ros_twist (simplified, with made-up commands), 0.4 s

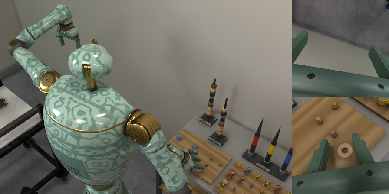R 343 -385 62, 54 -53 -65, -69 -72 1, 41. L 372 459 478, 0 0 -100, 0 100 0, 110. Base. Camera -656 -718 1536, 60 40 -69, 55 -84 -1

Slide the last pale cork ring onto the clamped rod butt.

right_twist: {linear: {x: -0.009, y: -0.001, z: -0.007}, angular: {x: 0.00, y: 0.00, z: 0.00}}
right_gripper: {position: 0.041}
left_twist: {linear: {x: 0.000, y: 0.000, z: 0.000}, angular: {x: 0.00, y: 0.00, z: 0.00}}
left_gripper: {position: 0.110}
cmd_vel: {linear: {x: 0.000, y: 0.000}, angular: {z: 0.000}}
